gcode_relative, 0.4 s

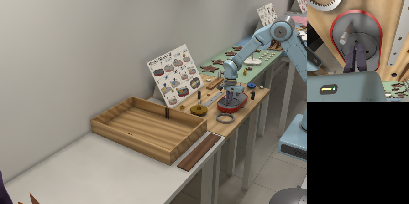R 513 93 911, -1 11 -99, 100 1 -1, 6. Base. Camera -121 1568 1702, 56 -70 -46, -79 -61 -4

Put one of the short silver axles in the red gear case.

G91 G1 X-0.1 Y0.5 Z-8.2 A0.0 B0.0 C0.0 S0.2
